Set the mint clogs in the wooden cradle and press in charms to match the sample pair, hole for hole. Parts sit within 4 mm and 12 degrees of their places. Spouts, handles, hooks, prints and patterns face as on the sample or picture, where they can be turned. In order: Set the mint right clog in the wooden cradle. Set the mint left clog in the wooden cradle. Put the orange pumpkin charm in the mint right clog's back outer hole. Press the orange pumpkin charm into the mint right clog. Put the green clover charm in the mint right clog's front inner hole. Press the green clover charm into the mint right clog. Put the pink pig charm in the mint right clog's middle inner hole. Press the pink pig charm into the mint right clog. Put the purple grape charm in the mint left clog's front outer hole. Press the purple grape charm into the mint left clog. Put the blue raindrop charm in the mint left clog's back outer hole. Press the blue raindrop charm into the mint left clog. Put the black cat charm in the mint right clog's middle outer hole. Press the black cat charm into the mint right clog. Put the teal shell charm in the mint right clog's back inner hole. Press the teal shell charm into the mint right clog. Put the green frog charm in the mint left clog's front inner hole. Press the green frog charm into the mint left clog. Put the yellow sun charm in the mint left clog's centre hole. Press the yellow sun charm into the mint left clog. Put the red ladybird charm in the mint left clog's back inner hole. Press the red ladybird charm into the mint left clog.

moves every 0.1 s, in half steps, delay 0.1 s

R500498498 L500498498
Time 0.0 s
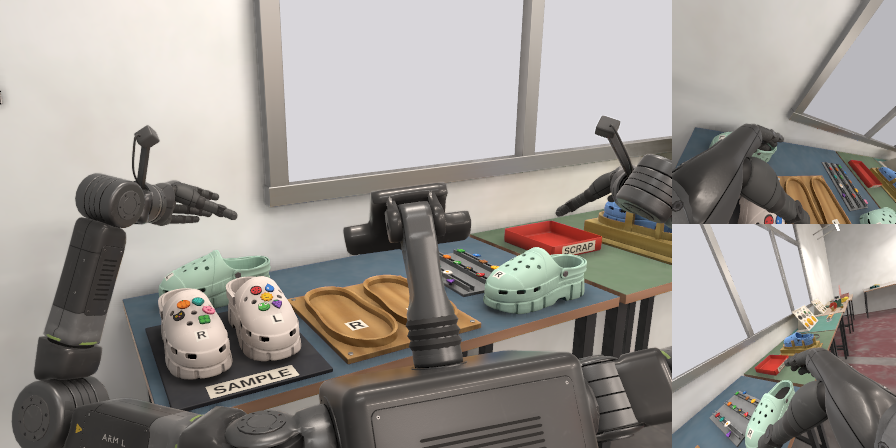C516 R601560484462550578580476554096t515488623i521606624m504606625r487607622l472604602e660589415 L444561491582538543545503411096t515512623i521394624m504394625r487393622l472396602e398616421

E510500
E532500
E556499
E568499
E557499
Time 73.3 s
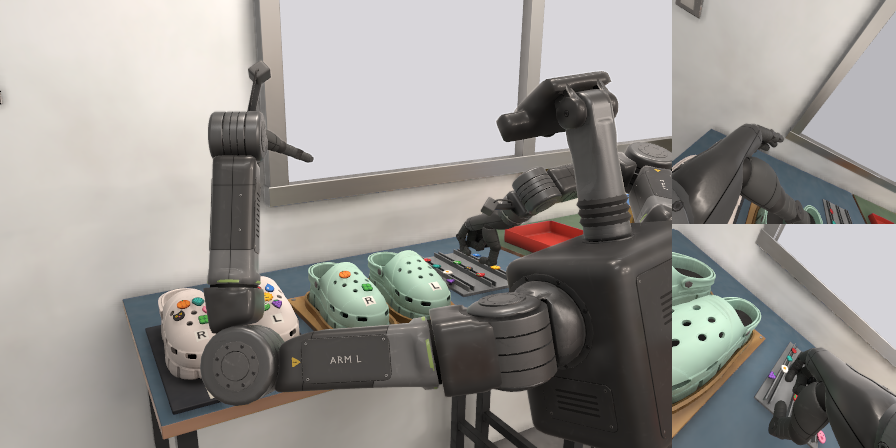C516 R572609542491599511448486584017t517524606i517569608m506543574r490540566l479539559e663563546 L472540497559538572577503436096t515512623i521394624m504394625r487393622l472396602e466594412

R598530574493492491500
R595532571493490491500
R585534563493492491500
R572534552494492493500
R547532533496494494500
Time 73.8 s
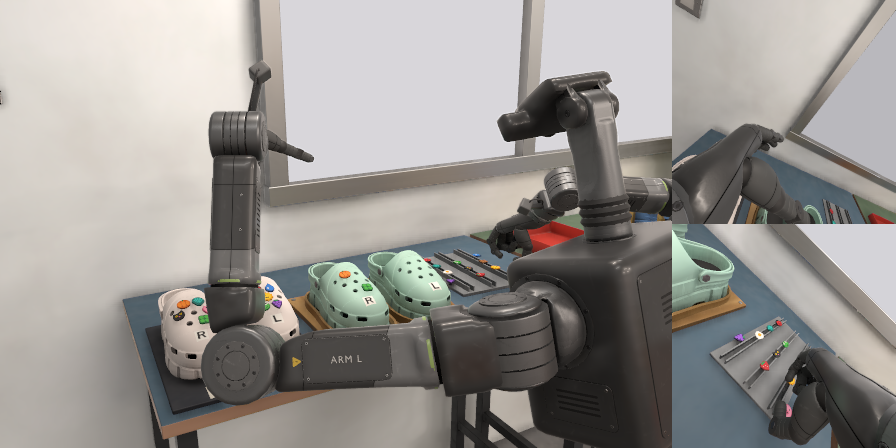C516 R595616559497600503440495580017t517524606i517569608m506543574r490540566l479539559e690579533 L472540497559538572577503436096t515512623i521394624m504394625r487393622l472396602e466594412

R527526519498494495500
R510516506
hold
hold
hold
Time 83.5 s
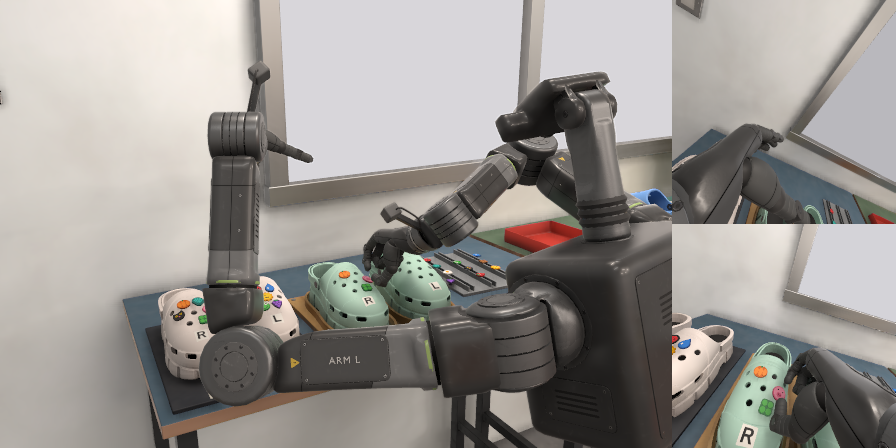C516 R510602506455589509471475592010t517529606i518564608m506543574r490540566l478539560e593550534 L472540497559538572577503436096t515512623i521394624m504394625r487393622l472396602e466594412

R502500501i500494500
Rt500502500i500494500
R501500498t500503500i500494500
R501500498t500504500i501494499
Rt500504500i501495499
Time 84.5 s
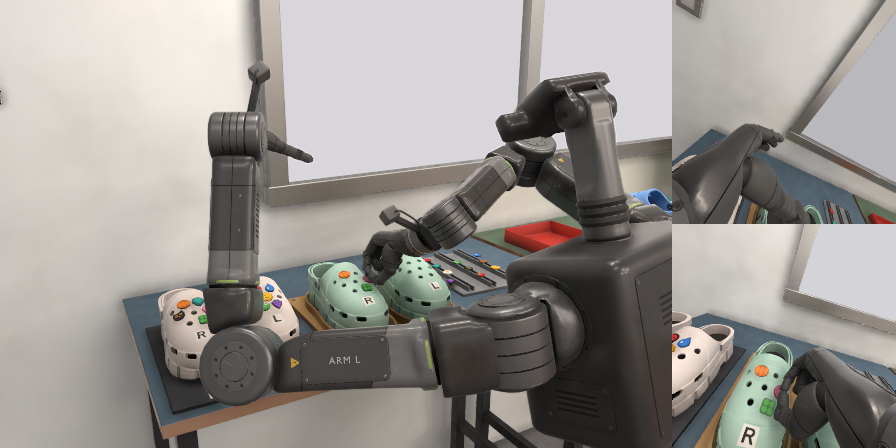C516 R510604506455589509471475592000t517538607i519551608m506543574r490540566l478539560e592550534 L472540497559538572577503436096t515512623i521394624m504394625r487393622l472396602e466594412

R499506502t500503498i500497498
R495514502t501506496i501493496m500500498r500500498l500500498e493504497
R490524503t502514490i503486490m500500497r500500497l501500497
R489530502t504521485i505480485m500500497
R486536503t504522484i505480484m500500497r500500497l501501497
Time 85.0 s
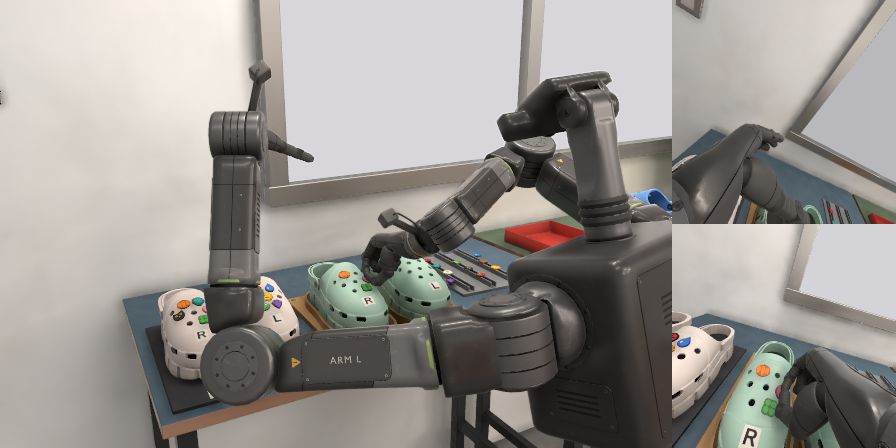C516 R509605506454588510471475592000t517541605i519551606m506543572r490540564l479539558e592551533 L472540497559538572577503436096t515512623i521394624m504394625r487393622l472396602e466594412

R486536503499498497500t504522485i505480485m500500497r500500497
R489534502m500500497r500500497l500500498
R496518500m500500497r500500497l500500498
R503504499m500500497l500500498
R504500500m500500497r500501498l500501498
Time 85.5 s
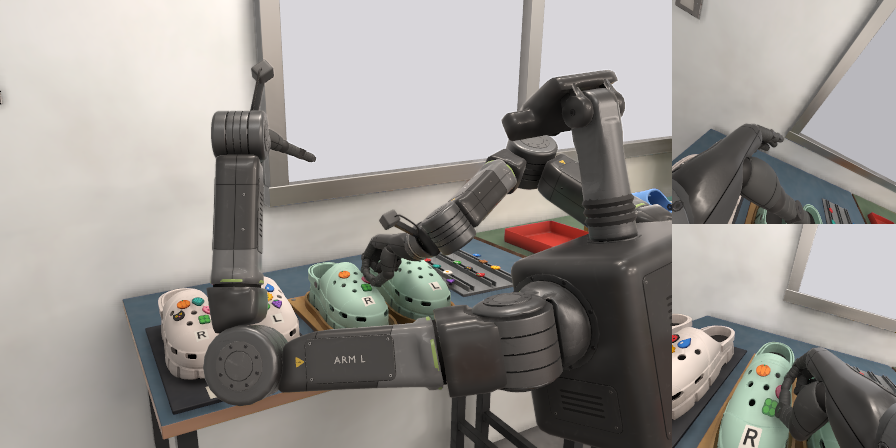C516 R509605507453588510471474592000t517541605i520551606m506544567r491540560l479540554e592552533 L473540497559538572577503436096t515512623i521394624m504394625r487393622l472396602e466594412

Rm500500497r499501498l500501498
Rm500501498
Rm500501498r500501499l500501499
Rt504522484i505480484m500501499l500501499
R505496498t504519486i504483486r500501500l500501500
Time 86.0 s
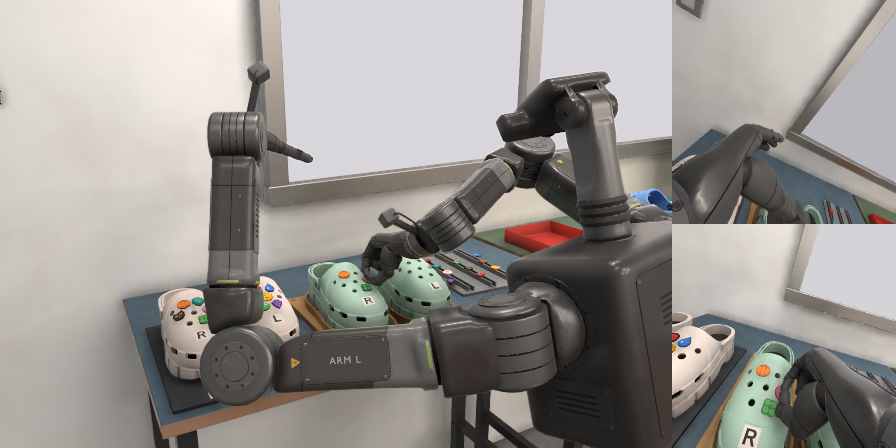C516 R509605507454588510470475592000t517541606i519550607m507545563r490541557l478541551e592551534 L472540497559538572577503436096t515512623i521394624m504394625r487393622l472396602e466594412

R512482496t502506495i501496495m500498503r500499502l500500502
R526470506500498496500t500491501i498512500m500500506r500499506l501497505e526480506
R544460524501496492500t500486501i498518501m500499507l501497506e551474518
R562464545499492485500l500499505e576480531
R573474565498490482500t500490502i499508501m500500502r500500502l500500503e594488539
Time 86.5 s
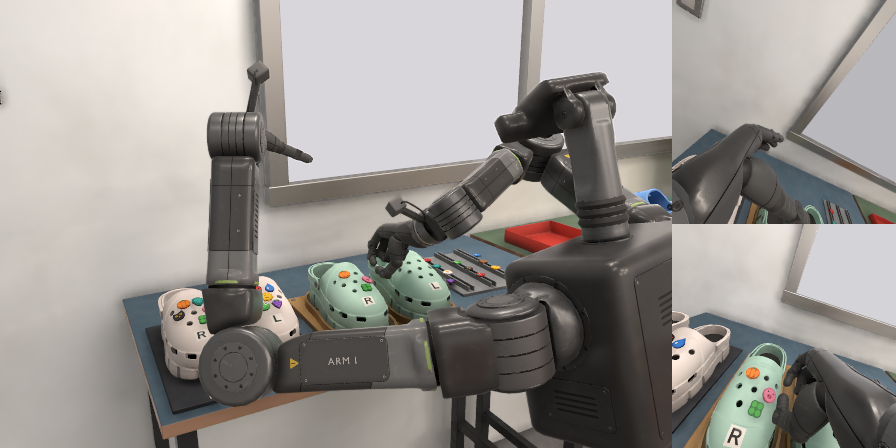C516 R514600509457590509468476592008t517531606i518564607m507543569r490541562l479539557e597548535 L472540497559538572577503436096t515512623i521394624m504394625r487393622l472396602e466594412

R579484578500490478500t500496500m500500504r500500502
R581490585500490478500r500500502l501500501
R579494584500490478500r500500502
R578496586497490480500e608518527
R578502586498490478500e604518519
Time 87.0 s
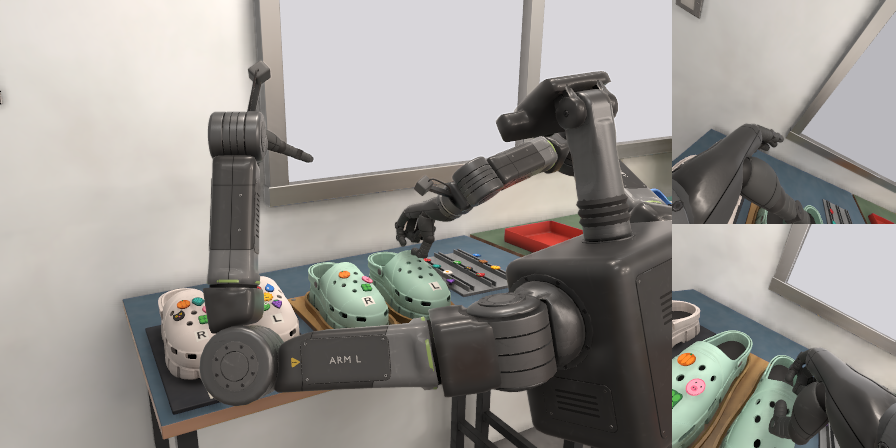C516 R533597528473596505457483588016t517525606i517569608m507543574r490540565l479539559e622548545 L472540497559538572577503436096t515512623i521394624m504394625r487393622l472396602e466594412

R576506585500490478500e596522513
R577520583500490478500e589536513
R573530582499490480500e583536508
R567550575499490480500
R556566565500492483500
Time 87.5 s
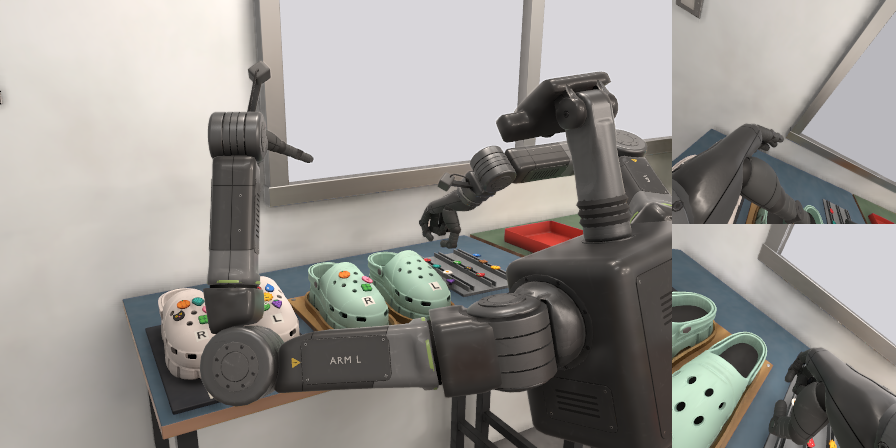C516 R551601547489599502447492585016t517525606i517569608m507543574r490540566l479539559e645554548 L472540497559538572577503436096t515512623i521394624m504394625r487393622l472396602e466594412

R544580547501494486500
R526580527499496491500
R512570513500496494500
R505552504e498518506
R503530499
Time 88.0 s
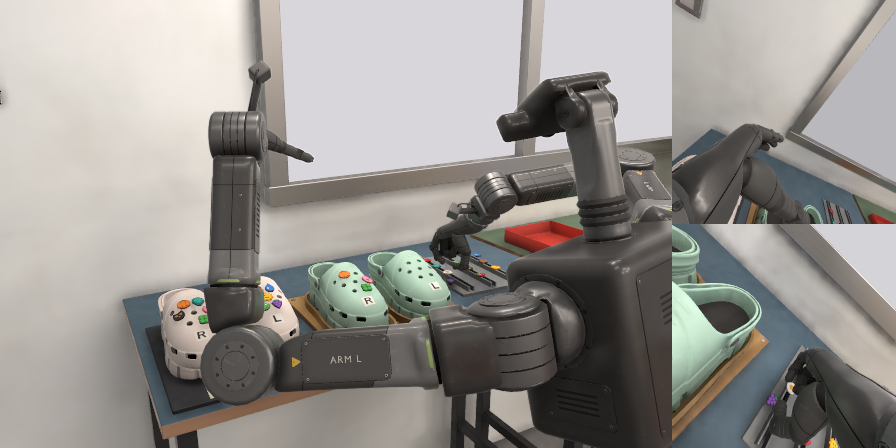C516 R559619556498600502443498582016t517525606i517569608m507543574r490540566l479539559e652564550 L472540497559538572577503436096t515512623i521394624m504394625r487393622l472396602e466594412

R501512498
R501502498
hold
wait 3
R501496498
hold
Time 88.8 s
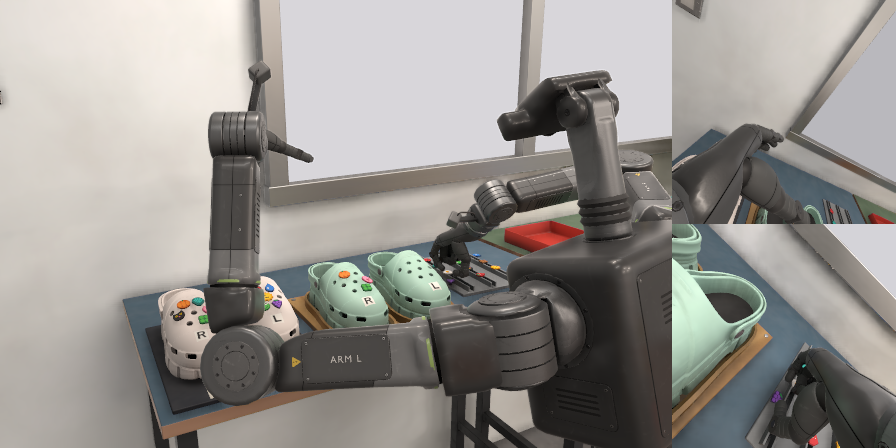C516 R559622556499600502443498582016t517525606i517569608m507543574r490540566l479539559e652565550 L472540497559538572577503436096t515512623i521394624m504394625r487393622l472396602e466594411

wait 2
R503510499
R503520497498500499500
R505528498
R504524500
R503514499
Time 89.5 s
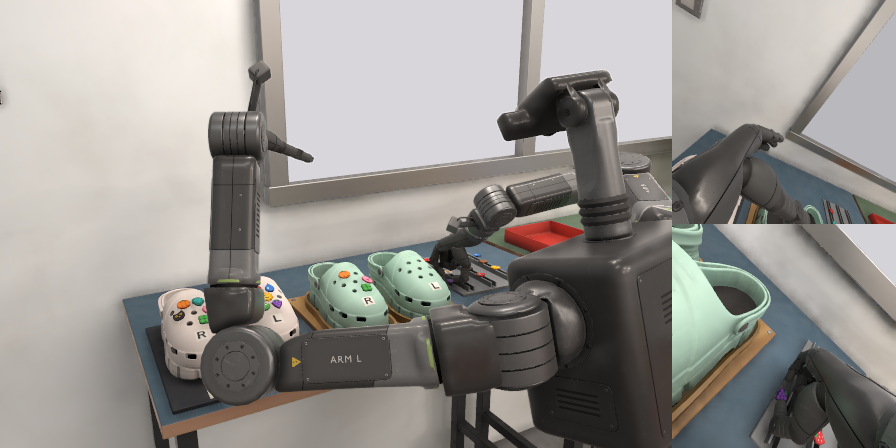C516 R559626556499600501443499582016t517525606i517569608m507543574r490540566l479539559e652567551 L472540497559538572577503436096t515512623i521394624m504394625r487393622l472396602e466594411

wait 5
Rt500499500
R502500501
hold
hold
hold
R503498499t500505500i500495500
R503498497
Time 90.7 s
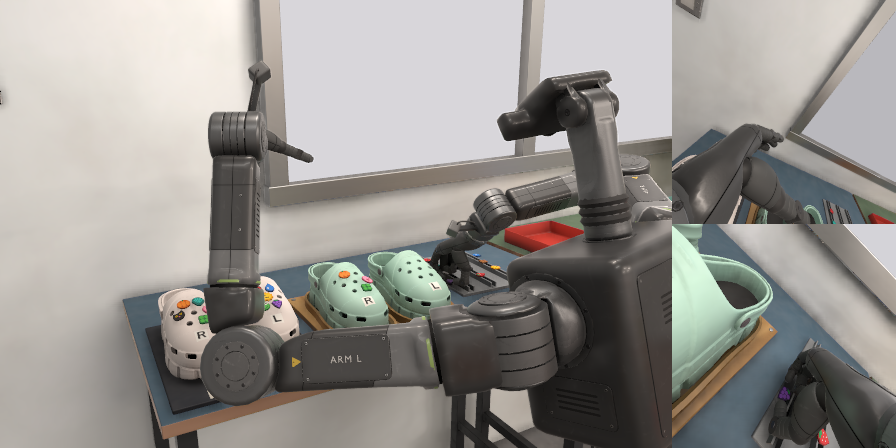C516 R559627556499600501443499582016t517525606i517568608m507543574r490540566l479539559e652568551 L472540497559538572577503436096t515512623i521394624m504394625r487393622l472396602e466594411

Ri500495500
Rt500503500i500495500
R502498501i500495500
Rt500503500i501495500
Rt500504500i501495500
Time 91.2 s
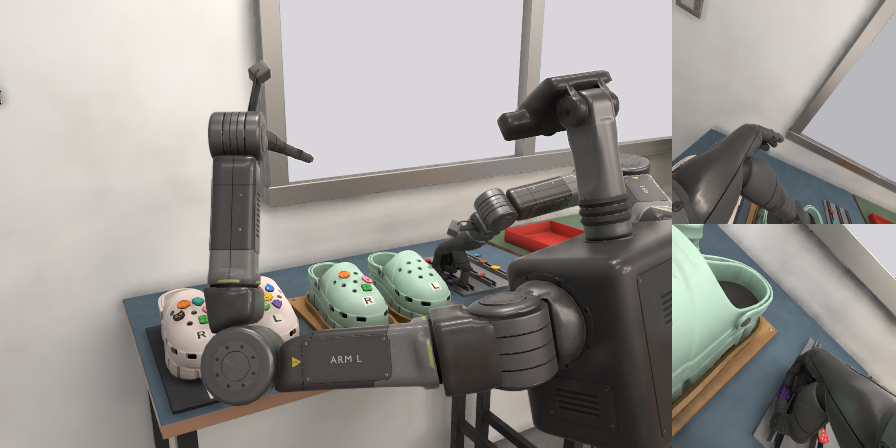C516 R560627556499600501443499582008t517529607i518560608m507543574r490540566l479539559e652568551 L472540497559538572577503436096t515512623i521394624m504394625r487393622l472396602e466594411

Rt500500499i500499499
Rt500502498i500497498m500500498r500500499l500500499
R503492499m500500497r500500497l500500497
R503480499m500500497
R500464496502498501500m500500497r500500497l500500498
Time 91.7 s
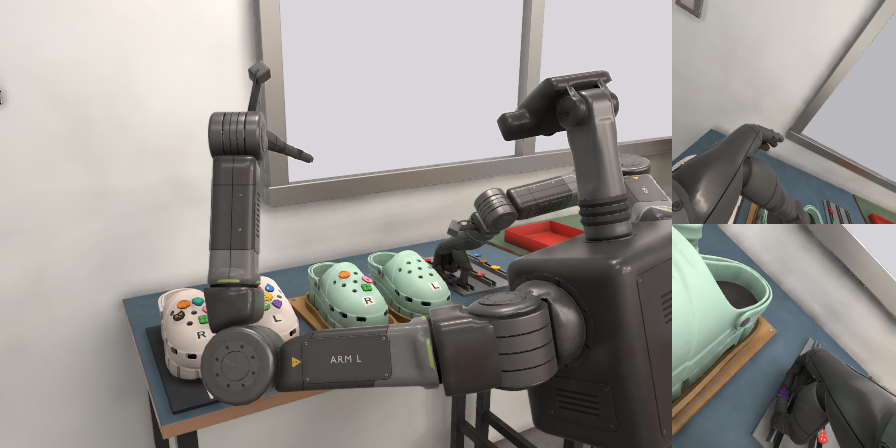C516 R560626556499600501443499582006t518530606i518559608m507543572r490540563l479539557e652568551 L472540497559538572577503436096t515512623i521394624m504394625r487393622l472396602e466594412

R497454490504494501500l500501498e504476495
R493446474507490503500m500500498r499501498
R485442449511484504500
R477440427515478506500
R472444412519474507500
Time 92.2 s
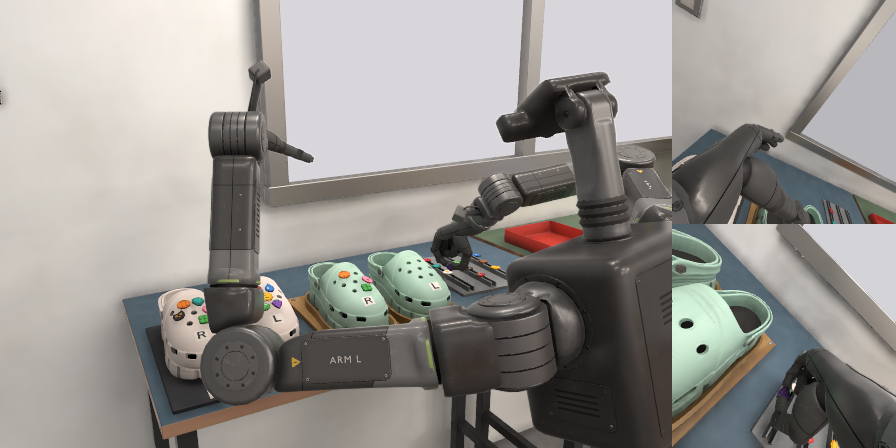C516 R557615550496600507437493577006t518530606i518559608m507543569r490541561l479540555e652563550 L472540497559538572577503436096t515512623i521394624m504394625r487393622l472396602e466594412

R469446402521472508500e457460494
R468450400521472508500e450454491
R466452399519472507500e442452488
R466458399519472507500e435456486
R466466410519474507500e435462486
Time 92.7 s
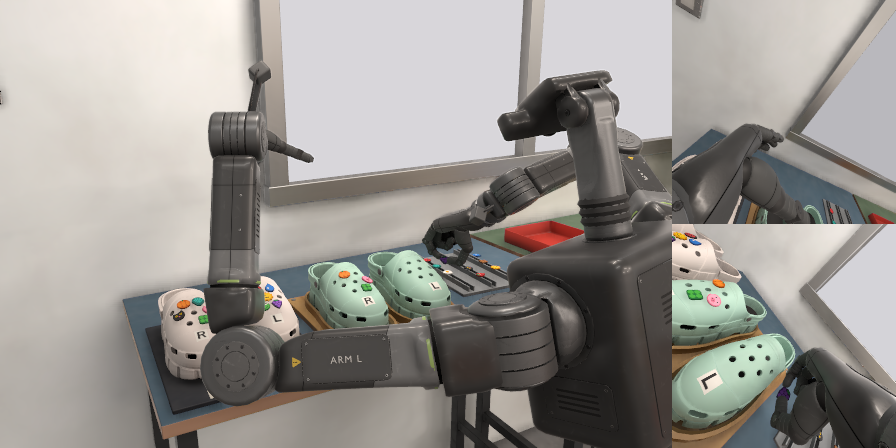C516 R549603528487597521422477558006t518530606i518559608m507543568r490541561l478540555e642553548 L472540497559538572577503436096t515512623i521394624m504394625r487393622l472396602e466594411

R469478424516476508500e441472486
R478494446512480507500
R486508471509486504500
R494514489506492502500
hold
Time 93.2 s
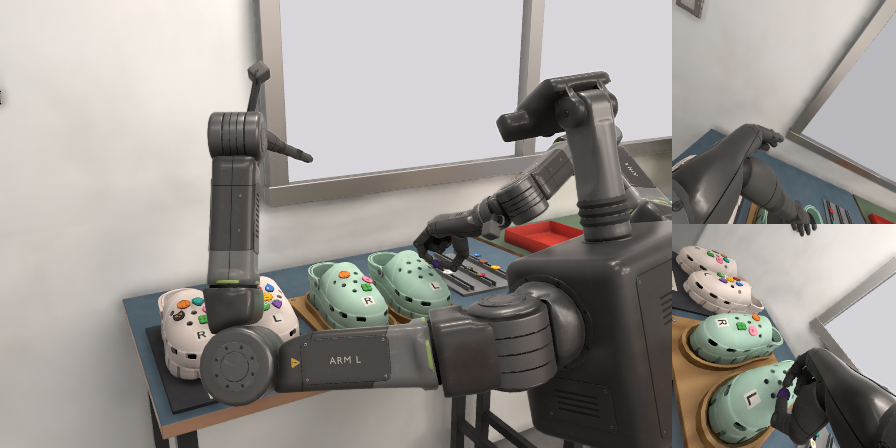C516 R543601514479593529415468542006t518530606i518559608m507543568r490541561l478540555e629547545 L472540497559538572577503436096t515512623i521394624m504394625r487393622l472396602e466594412

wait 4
R502498501
hold
R502498501
hold
hold
R499502502501494498500
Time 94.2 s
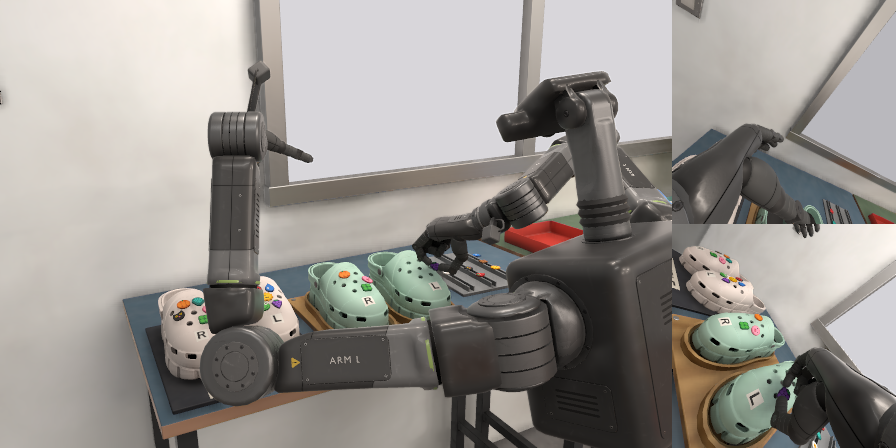C516 R542602514478593530415467541006t518530606i518559608m507543568r490541561l478540555e629548545 L472540497559538572577503436096t515512623i521394624m504394625r487393622l472396602e466594412

R497506503503490497500
R496510505504486495500
R497512503503488497500
R499514504501492498500
R499514504
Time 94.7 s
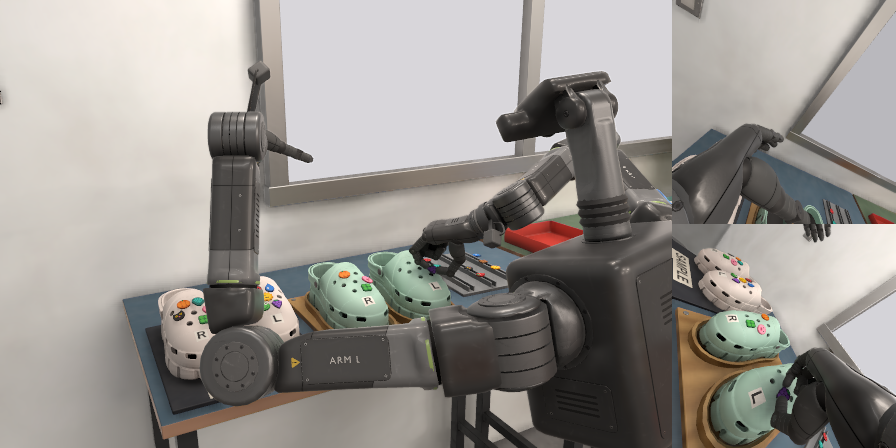C516 R541604515479593530411469533006t518530606i518559608m507543568r490541561l478540555e630550546 L472540497559538572577503436096t515512623i521394624m504394625r487393622l472396602e466594412

R501508503500498500500
hold
hold
hold
R502498501
Rt500501500
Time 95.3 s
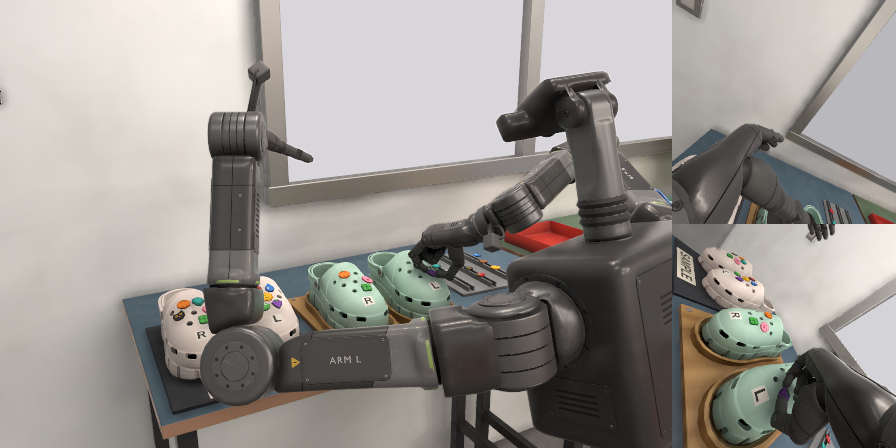C516 R541606515478593530411469532006t518530606i518560608m507543568r490541561l478540555e630551547 L472540497559538572577503436096t515512623i521394624m504394625r487393622l472396602e466594412

Rt500501500i500499500
Rt500499500i500501500
Rt500498500i500502500
Rt500497500i500503500
Rt499496500i499506500m500500502r500500502l500500502
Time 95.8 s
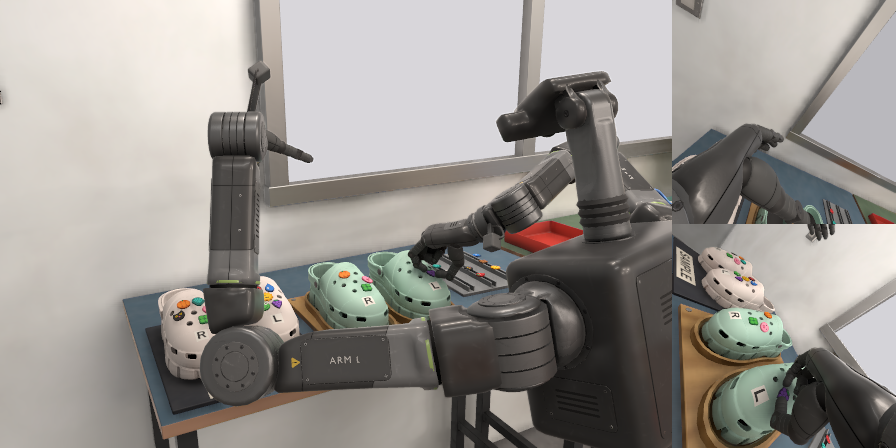C516 R541606516478593530411469532008t518529607i518561608m507543568r490541561l478540555e630551547 L472540497559538572577503436096t515512623i521394624m504394625r487393622l472396602e466594412

R503498499t499498500m500500504r500499503
Rm500500504r500499503
Rt500501500m500500503r500499503l500500502
R503494497r500500502
R503490497m499500501r500500502
R508486497l501499501
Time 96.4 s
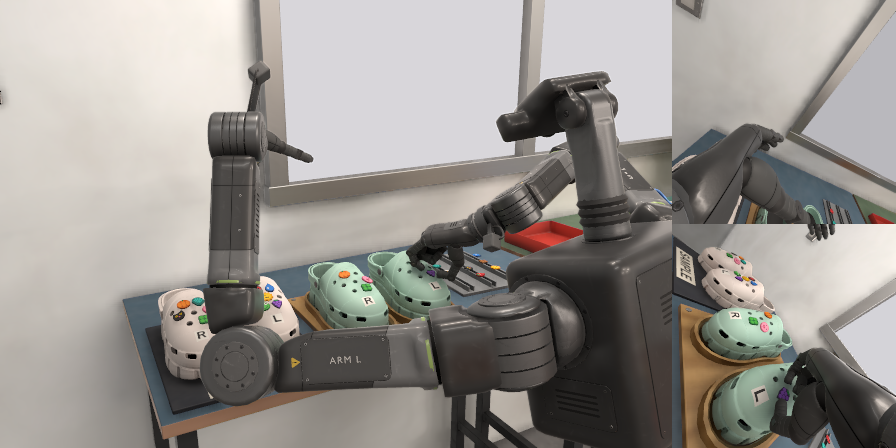C516 R541605516478593530411469532013t517527607i517566608m507543573r490540565l478540558e630551547 L472540497559538572577503436096t515512623i521394624m504394625r487393622l472396602e466594412

R509486499
hold
R504494500
hold
hold
Rt501505500i501494500
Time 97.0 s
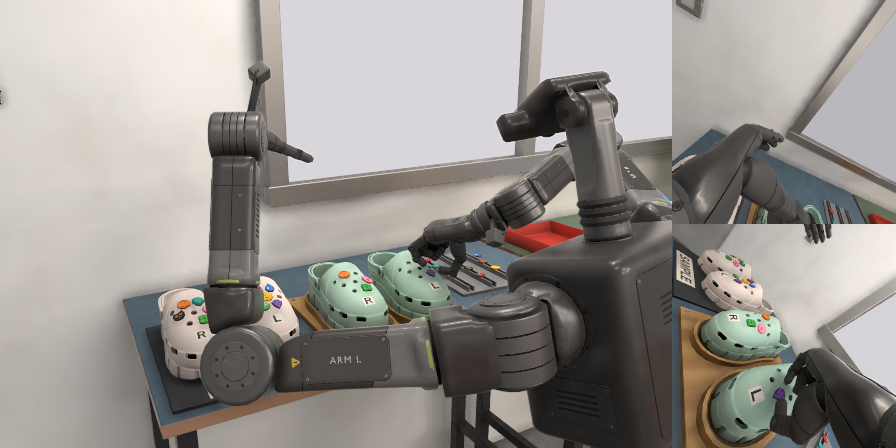C516 R542603515478593530411469532013t517527607i517566608m506543574r490540566l479539559e631550547 L472540497559538572577503436096t515512623i521394624m504394625r487393622l472396602e466594412

R502500501
R502502501t500504500i501494500
Ri501494500
R502500501t500501500i501494500
R502500501t500502500i500494500
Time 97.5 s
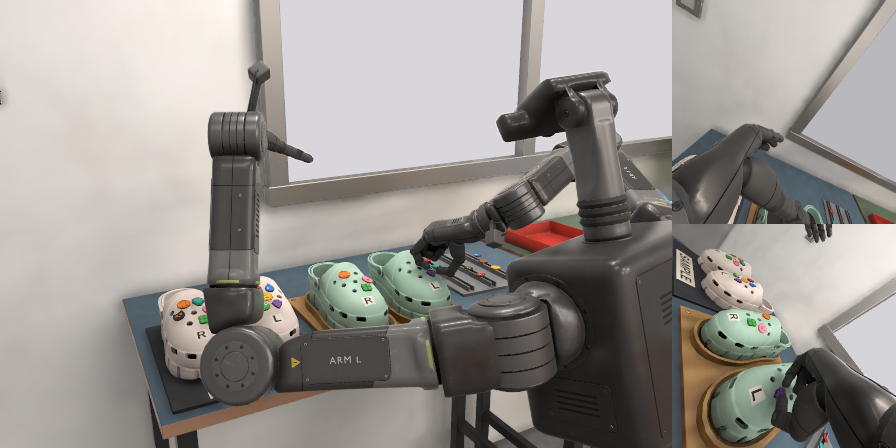C516 R542604515478593530411469532003t517532607i519558609m506543574r490540566l479539559e631551547 L472540497559538572577503436096t515512623i521394624m504394625r487393622l472396602e466594412

Rt500503500i500494499
R502500501t500504500
R502500501t500504499
R502502501t500504500
R502502501t500503500
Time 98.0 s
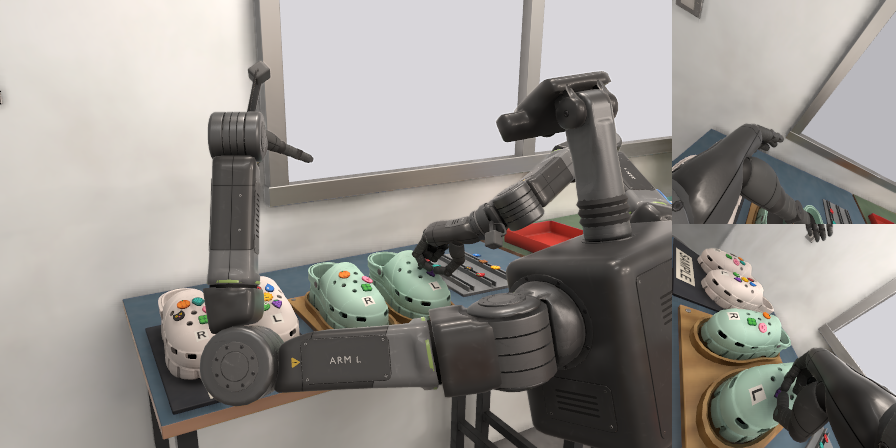C516 R541604516478593530411469532000t518537606i519552608m506543573r490540566l479539559e631551547 L472540497559538572577503436096t515512623i521394624m504394625r487393622l472396602e466594412

R502502501t500504500
R502504501t500502500e498500499
R502508501t500506496i501494496m500501500r500500499e498498499
R500516504t501507495i502492495m501500497r500500497l500500497e496504500
R497524507t502515490i503485490e492516505
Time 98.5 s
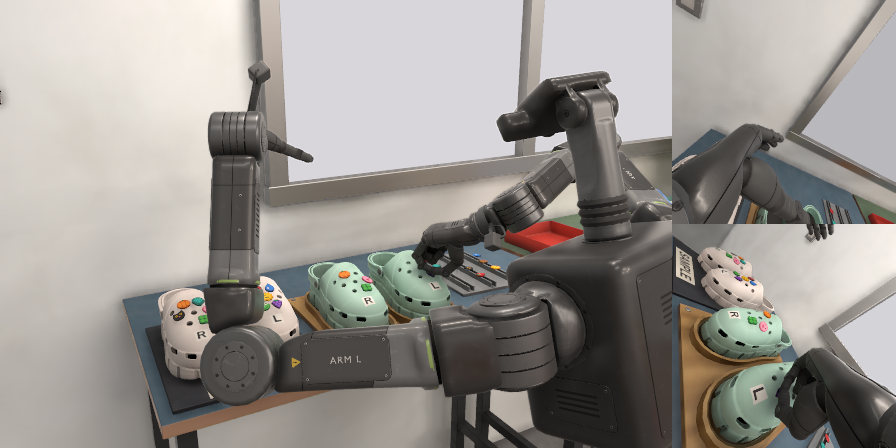C516 R541605516478593530411469532000t517541606i519551607m506543573r490540566l479539559e631551547 L472540497559538572577503436096t515512623i521394624m504394625r487393622l472396602e466594412

R496532509t504522484i505479484m500500497r500500497
R496536511t504521485i504480485m500500497r500500497l501501498
R498538512m500500497l501501498
R498534512m500500497r500500497l501501498
R502518507t504521486i504480486m500500497l500500498
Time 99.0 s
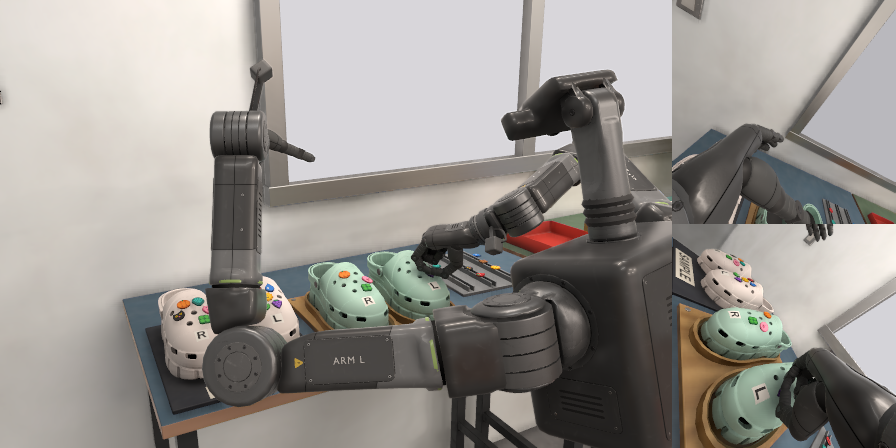C516 R541606516476592530411466531000t517541604i520551605m507543568r490540561l479540555e631553548 L473540496559538572577503436096t515512623i521394624m504394625r487393622l472396602e466594412

R506502502m500500497r500501497l500500498
R506500500m500500497l500500498
Rm500501498r500501498l500501498
Rr500501498
R504502500m500501499l500501499
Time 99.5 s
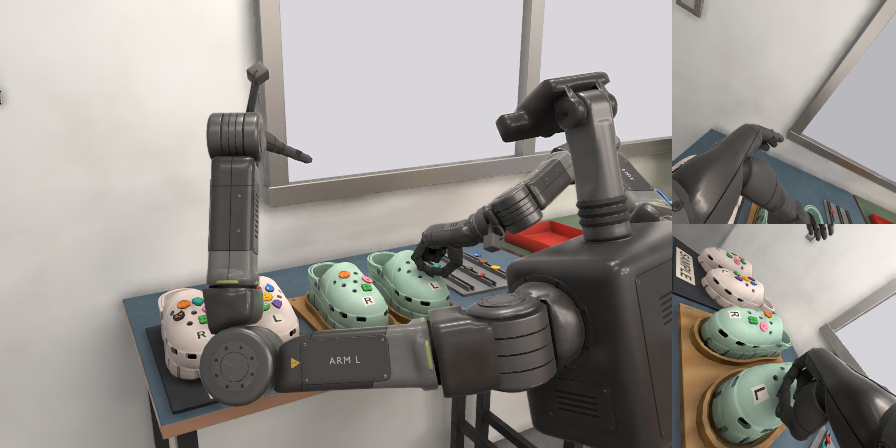C516 R541606516478593529411469532000t517541605i520550607m507544563r490541557l478541552e631552548 L471540497559538572577503436096t515512623i521394624m504394625r487393622l472396602e466594412

Rt505522484m500501499r500502499
R505494498t504519487i504483487m500501500r500501500
R508480495t502506495i501496495m500499505r500498502l501498502
R518472505498508499500t500491501i498512500m500499509r500498505l500499505
R529472531494518500500t500486501i497518501m500499509r500499509l500498505e542486497
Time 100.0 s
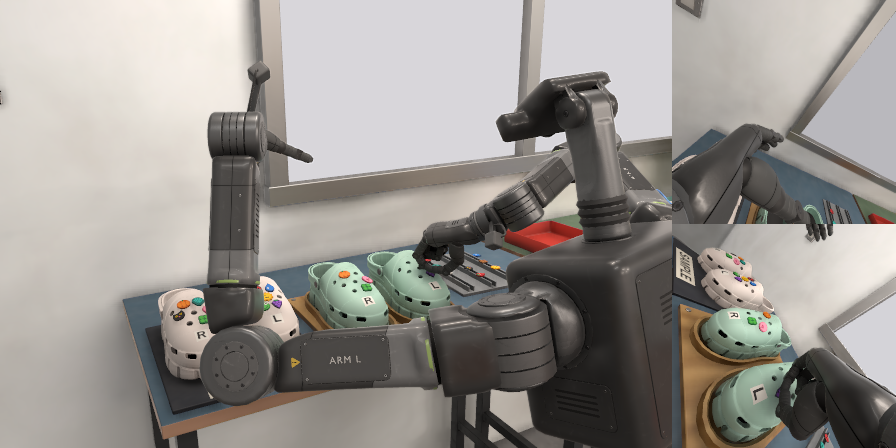C516 R542604516478593530411469532000t517541605i520551606m507544566r490541558l479540552e631551547 L472540497559538572577503436096t515512623i521394624m504394625r487393622l472396602e466594412

R543484562490526498500t500486503m500498504
R552498589488530498500t500491502m500500502r500501504l500500502
R555510601486530497500t500496500i500502500m500501502r500500502l501500502
R555518607486530499500e583540502
R553520606487530499500l500500502
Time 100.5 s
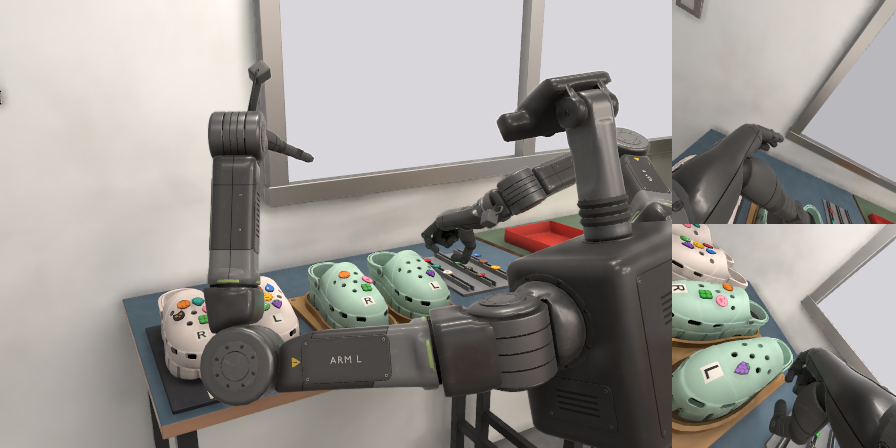C516 R552603533486596525420474553015t517526607i517568608m507544574r490540566l479539558e646553548 L472540497559538572577503436096t515512623i521394624m504394625r487393622l472396602e466594412

R553520606490530498500l500500502
R552522604490530498500
R551524606488530498500
R551524606488528498500e544526491
R553524606488528498500e535524492
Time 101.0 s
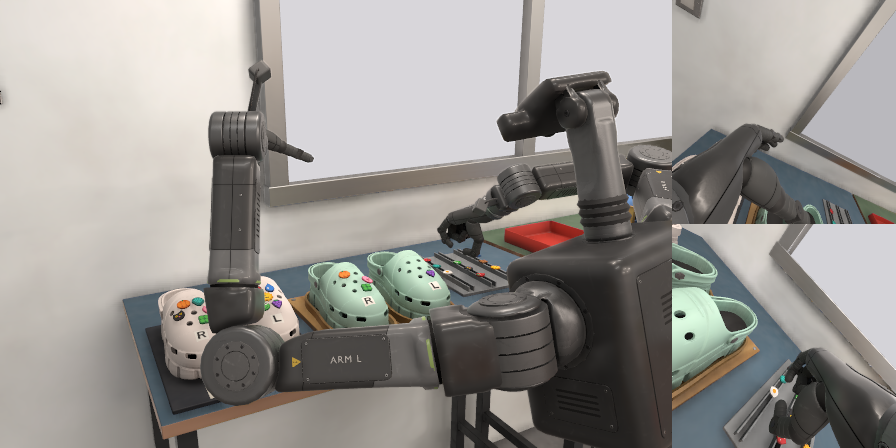C516 R564608558492598518435482574016t517525606i517568608m507544574r490540566l479539560e662563547 L472540497559538572577503436096t515512623i521394624m504394625r487393622l472396602e466594412

R551524606490528498500e526518493
R552524604490530498500
R552528604490530498500
R550528603490530498500
R546528597490528498500
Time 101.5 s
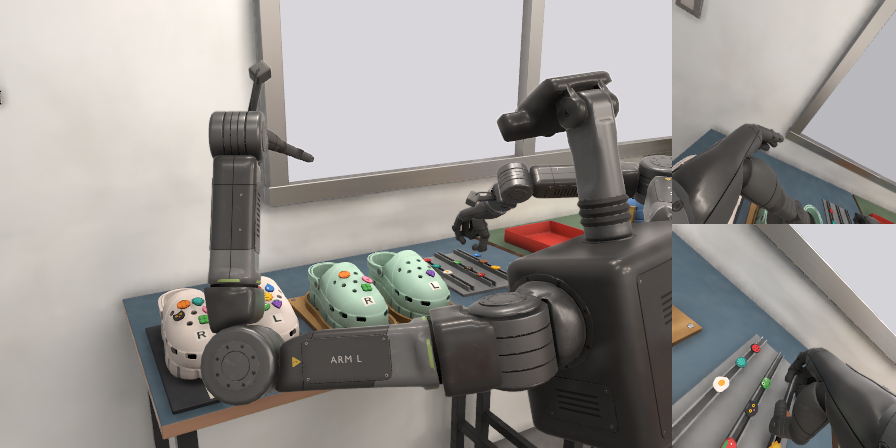C516 R577615583497600509454491588016t517525606i517568608m507544574r490540566l479539560e669568545 L472540497559538572577503436096t515512623i521394624m504394625r487393622l472396602e466594412

R542524585490526498500
R533522564492522499500e487500506
R521518540494516500500
R511512521498510499500
R503508508
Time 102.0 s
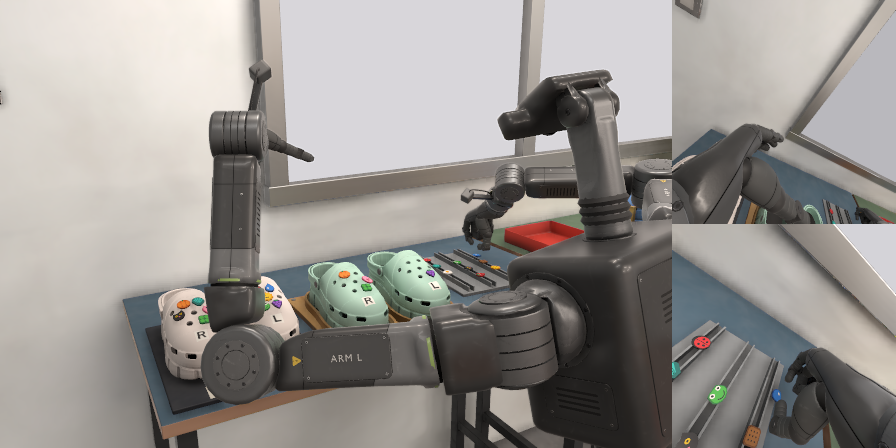C516 R585621599499600502471498596016t517525606i517568608m507544574r490540566l479539560e668570546 L472540497559538572577503436096t515512623i521394624m504394625r487393622l472396602e466593411

hold
hold
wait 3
R501496498
R500496496
hold
